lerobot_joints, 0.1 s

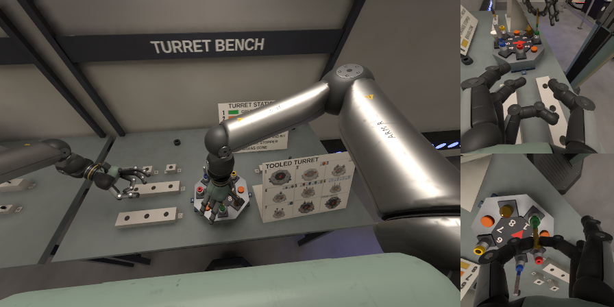R joints 99 11 -109 116 -68 3 58, 370 10 183, -6 4 -100, -72 69 7, 4, tips 0 -13 129, 23 78 145, 0 9 131, -23 78 145. L joints 89 64 -120 77 -59 68 90, 446 330 198, -22 -86 -46, -97 26 -1, 36, tips 0 28 145, 23 -51 147, 0 -26 146, -23 22 97. Torso joints 849. Base. Head -5 50. Camera 132 -4 751, 64 -6 -77, -9 -100 0
{"right_j1.pos": 98.9, "right_j2.pos": 10.5, "right_j3.pos": -109.0, "right_j4.pos": 116.1, "right_j5.pos": -67.6, "right_j6.pos": 3.1, "right_j7.pos": 58.3, "right_grip.pos": 3, "right_thumb_x.pos": 0.0, "right_thumb_y.pos": -12.6, "right_thumb_z.pos": 128.6, "right_index_x.pos": 23.0, "right_index_y.pos": 77.8, "right_index_z.pos": 145.4, "right_middle_x.pos": 0.0, "right_middle_y.pos": 9.0, "right_middle_z.pos": 130.6, "right_ring_x.pos": -23.0, "right_ring_y.pos": 77.8, "right_ring_z.pos": 145.0, "left_j1.pos": 89.0, "left_j2.pos": 64.0, "left_j3.pos": -120.3, "left_j4.pos": 77.1, "left_j5.pos": -58.6, "left_j6.pos": 68.4, "left_j7.pos": 89.9, "left_grip.pos": 29, "left_thumb_x.pos": 0.0, "left_thumb_y.pos": 27.7, "left_thumb_z.pos": 144.7, "left_index_x.pos": 23.0, "left_index_y.pos": -51.1, "left_index_z.pos": 146.7, "left_middle_x.pos": 0.0, "left_middle_y.pos": -26.5, "left_middle_z.pos": 146.4, "left_ring_x.pos": -23.0, "left_ring_y.pos": 21.7, "left_ring_z.pos": 97.4, "t1.pos": 849.0, "forward.pos": 0.0, "left.pos": 0.0, "turn_left.pos": 0.0, "pan.pos": -4.9, "tilt.pos": 50.0}

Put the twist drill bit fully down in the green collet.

{"right_j1.pos": 98.3, "right_j2.pos": 10.5, "right_j3.pos": -109.4, "right_j4.pos": 115.9, "right_j5.pos": -67.4, "right_j6.pos": 2.5, "right_j7.pos": 58.0, "right_grip.pos": 0, "right_thumb_x.pos": 0.0, "right_thumb_y.pos": 5.3, "right_thumb_z.pos": 115.3, "right_index_x.pos": 23.0, "right_index_y.pos": 77.7, "right_index_z.pos": 145.5, "right_middle_x.pos": 0.0, "right_middle_y.pos": -20.0, "right_middle_z.pos": 104.6, "right_ring_x.pos": -23.0, "right_ring_y.pos": 78.1, "right_ring_z.pos": 145.3, "left_j1.pos": 89.0, "left_j2.pos": 64.0, "left_j3.pos": -120.3, "left_j4.pos": 77.1, "left_j5.pos": -58.6, "left_j6.pos": 68.4, "left_j7.pos": 89.9, "left_grip.pos": 29, "left_thumb_x.pos": 0.0, "left_thumb_y.pos": 27.9, "left_thumb_z.pos": 144.1, "left_index_x.pos": 23.0, "left_index_y.pos": -51.1, "left_index_z.pos": 146.6, "left_middle_x.pos": 0.0, "left_middle_y.pos": -26.4, "left_middle_z.pos": 146.4, "left_ring_x.pos": -23.0, "left_ring_y.pos": 21.7, "left_ring_z.pos": 97.3, "t1.pos": 849.0, "forward.pos": 0.0, "left.pos": 0.0, "turn_left.pos": 0.0, "pan.pos": -4.8, "tilt.pos": 50.0}
